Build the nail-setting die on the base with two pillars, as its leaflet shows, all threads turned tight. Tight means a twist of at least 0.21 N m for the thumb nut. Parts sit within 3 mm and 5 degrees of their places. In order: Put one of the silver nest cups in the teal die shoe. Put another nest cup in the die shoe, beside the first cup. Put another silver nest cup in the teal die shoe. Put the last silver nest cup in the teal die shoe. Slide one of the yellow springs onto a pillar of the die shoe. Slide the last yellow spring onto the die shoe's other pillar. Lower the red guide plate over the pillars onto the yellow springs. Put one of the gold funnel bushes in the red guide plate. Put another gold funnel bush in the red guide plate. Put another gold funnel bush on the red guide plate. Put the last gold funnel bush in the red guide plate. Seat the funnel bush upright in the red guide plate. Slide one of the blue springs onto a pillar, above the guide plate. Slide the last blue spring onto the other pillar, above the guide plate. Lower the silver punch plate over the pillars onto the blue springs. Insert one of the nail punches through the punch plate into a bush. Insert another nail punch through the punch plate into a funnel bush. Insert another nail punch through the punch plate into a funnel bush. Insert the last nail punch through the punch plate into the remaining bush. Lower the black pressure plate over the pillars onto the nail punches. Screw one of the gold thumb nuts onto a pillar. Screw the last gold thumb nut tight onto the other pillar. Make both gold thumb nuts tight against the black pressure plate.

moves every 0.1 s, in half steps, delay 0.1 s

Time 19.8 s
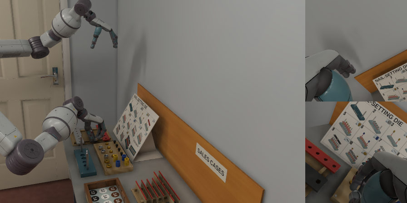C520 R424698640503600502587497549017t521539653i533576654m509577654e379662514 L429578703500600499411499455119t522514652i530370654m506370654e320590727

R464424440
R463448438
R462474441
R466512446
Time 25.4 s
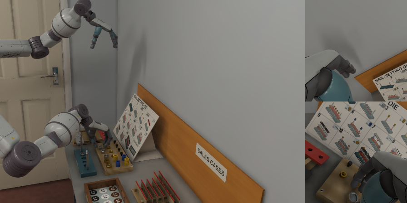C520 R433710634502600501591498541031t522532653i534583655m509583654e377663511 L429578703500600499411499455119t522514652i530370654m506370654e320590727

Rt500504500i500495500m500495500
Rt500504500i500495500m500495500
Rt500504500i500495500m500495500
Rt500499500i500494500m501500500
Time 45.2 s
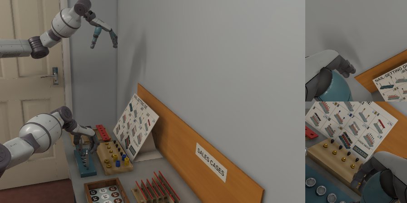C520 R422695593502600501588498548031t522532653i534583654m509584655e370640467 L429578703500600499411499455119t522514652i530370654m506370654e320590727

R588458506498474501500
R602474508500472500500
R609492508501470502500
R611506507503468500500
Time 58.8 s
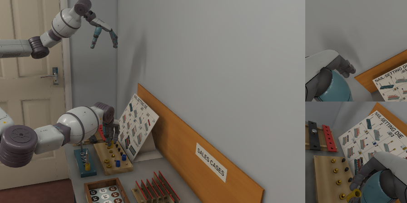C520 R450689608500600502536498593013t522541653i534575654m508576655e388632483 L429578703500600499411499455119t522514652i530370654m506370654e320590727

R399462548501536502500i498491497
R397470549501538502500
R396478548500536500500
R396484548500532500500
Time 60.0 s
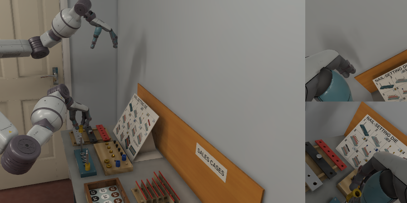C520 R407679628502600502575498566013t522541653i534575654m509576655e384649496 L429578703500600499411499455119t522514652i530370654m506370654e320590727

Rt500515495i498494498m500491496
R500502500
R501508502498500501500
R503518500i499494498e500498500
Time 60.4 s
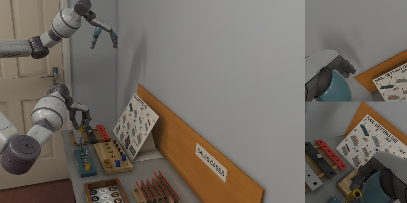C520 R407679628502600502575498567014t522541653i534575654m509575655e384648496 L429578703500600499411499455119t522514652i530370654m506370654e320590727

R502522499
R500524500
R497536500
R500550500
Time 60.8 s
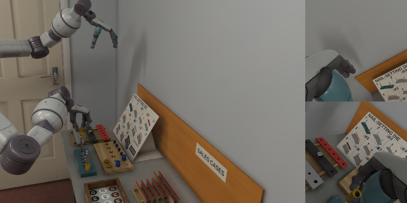C520 R407683628501600501575499567014t522541653i534574654m509575655e383649496 L429578703500600499411499455119t522514652i530370654m506370654e320589727

R500564500
R501568502
R500572500
R500570500e484518494
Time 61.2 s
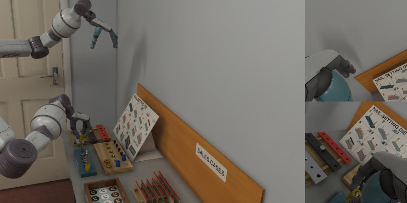C520 R407695628501600501575499567014t522541653i534574654m509575655e379653495 L429578703500600499411499455119t522514652i530370654m506370654e320590727

R500564500
R500552500t500517495
R501534502t500516496
R500522500
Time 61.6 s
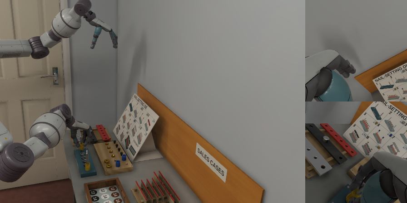C520 R407707628501600501575499567014t522540653i534574654m509575655e376656494 L429578703500600499411499455119t522514652i530370654m506370654e320590727

R500512500
hold
hold
hold
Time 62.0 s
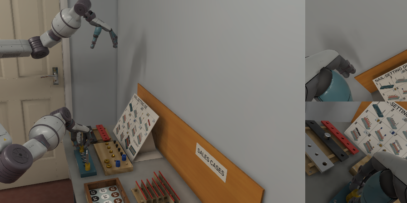C520 R407710628501600501575499567014t522540654i534574654m509575655e375657494 L429578703500600499411499455119t522514652i530370654m506370654e320590727

hold
Rt500508498i499497500m500496499
Rt500499500i500499500m500499500
Ri500501500m500501500
hold
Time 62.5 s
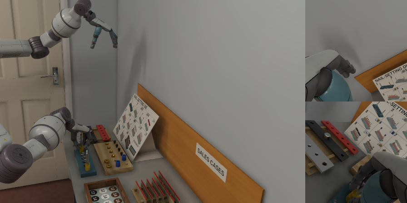C520 R407710628501600501575498567015t522539654i534575655m509576655e375657494 L429578703500600499411499455119t522514652i530370654m506370654e320590727

Rt500500499i500501500m500501500
Rt500499500i500501500m500501500
Rt500495500i500505500m500505500
Rt500493500i500509500m500507499
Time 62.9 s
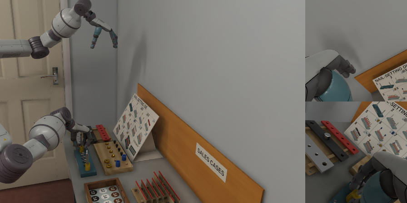C520 R407710628501600501575498567019t522537654i534576655m509577655e375657494 L429578703500600499411499455119t522514652i530370654m506370654e320590727

Rt500496499i500506500m500505499
Ri500502500
Rt500501500
hold
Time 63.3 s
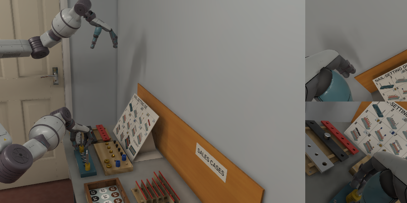C520 R407710628501600501575499567030t522533653i534583654m509583654e375657494 L429578703500600499411499455119t522514652i530370654m506370654e320590727

hold
Rm500499500
R500492500
R500480500
R500456500
R500430500
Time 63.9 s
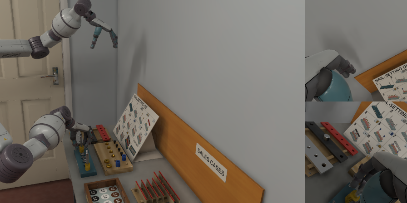C520 R407708628501600501575498566029t522533653i534583654m509582654e376657494 L429578703500600499411499455119t522514652i530370654m506370654e320590727

R500412500e528470505
R500412500e531468505
R501424502t500497500i500503500m500504500e526472509
R500444503t500493500i500507500m500507500
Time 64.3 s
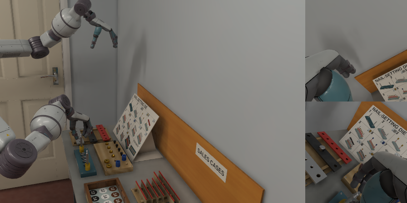C520 R407691628501600501575498567029t522533653i534583654m509582654e380652495 L429577703500600499411499455119t522514652i530370654m506370654e320590727

R504460512t500490500i500510500m500510500
R508474529500502500500t500490500i500510500m500510500
R516486557500506500500
R524494584500508500500
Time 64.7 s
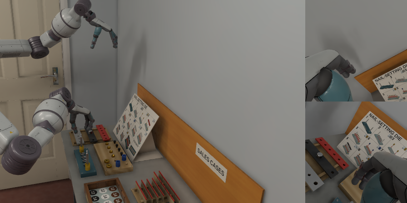C520 R408684632501600501575498566051t521522654i534594655m509594654e383650498 L429578703500600499411499455119t522514652i530370654m506370654e320590727

R529502602500512500500
R531508608499514498500e515518620
R531512608499516498500e510514621
R532516605500516497500e505510617
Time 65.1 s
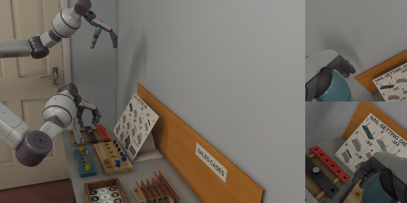C520 R414685651501600500580499559055t521521654i534596655m509596654e387654519 L429578703500600499411499455119t522514652i530370654m506370654e320590727

R529522605502518499500
R529528605502518499500
R529534605500518497500
R531542601500516497500
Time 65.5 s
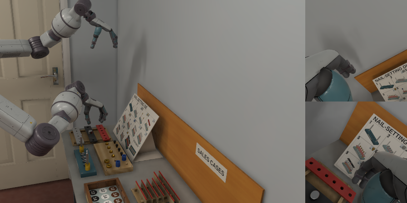C520 R420689672500600500587500549055t521521654i534596655m509596654e387656543 L429578703500600499411499455119t522514652i530370654m506370654e320590727

R528552593500514497500e481500597
R524562581502514496500e478500585
R520564565502512496500e476504566
R513562542503508498500e477510546
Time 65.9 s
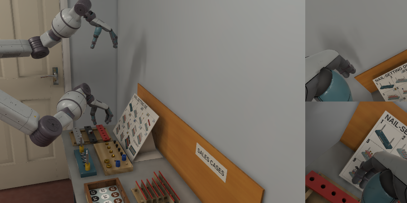C520 R425700690501600499592499540055t521521654i534596655m509596654e383656564 L429578703500600499411499455119t522514652i530370654m506370654e320590727

R508554521502506499500e482512523
R503540508
R501522502
hold
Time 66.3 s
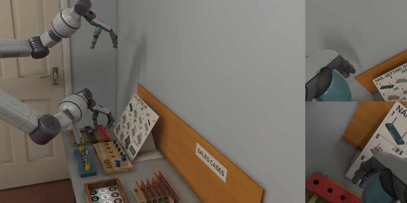C520 R426709695501600500593499537055t521521654i534596655m509596654e380658571 L429578703500600499411499455119t522514652i530370654m506370654e320590727

hold
hold
hold
R499514498
R499526498
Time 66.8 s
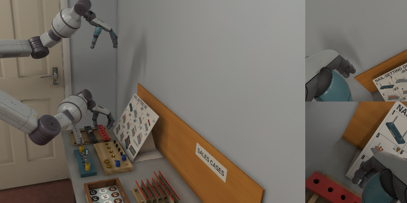C520 R426710695502600500593498537055t521521654i534596655m509596654e379658571 L429578703500600499411499455119t522514652i530370654m506370654e320590727

R498536497
R499536498502500499500t500504500i500498500m500499500
R498532501t500508500i500495500m500495500
R500524500
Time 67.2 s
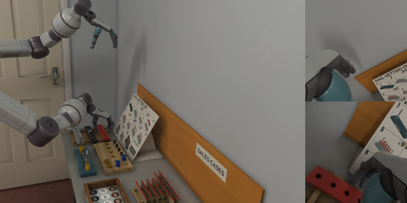C520 R426717694502600500593498537052t521522654i534595655m509595654e377660570 L429578703500600499411499455119t522514652i530370654m506370654e320590727

Rt500505500i500495500m500495500
R500502500t500499500i500495500m500495500
Rt500499500i500495500m500495500
Rt500504499i499499500m500499500
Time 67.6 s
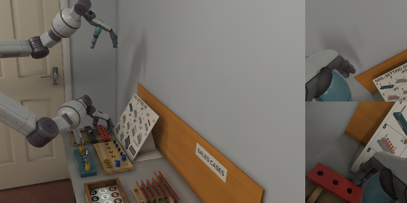C520 R426719694502600501593498537042t521526654i534589655m509589654e377661570 L429577703500600499411499455119t522514652i530370654m506370654e320590727

Rt501515497i499497499m499497499
Rt502524494i499493498m499494497
Rt502524494i499490498m499491497
Ri499488498m500489497
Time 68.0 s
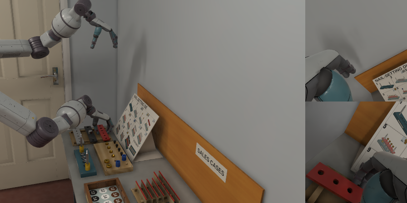C520 R426719694502600501593498537039t522530653i534589654m509589654e376661570 L429578703500600499411499455119t522514652i530370654m506370654e320590727

hold
R500492500
R500478500
R499452491e516486488
R498426477e526482474
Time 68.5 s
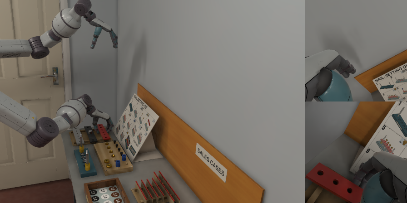C520 R426716694502600501593498537038t521530653i534588655m509589654e377661570 L429578703500600499411499455119t522514652i530370654m506370654e320590727

R496414454e529486452
R490418428e527494434
R491430408e525498415
R491438398e521498406
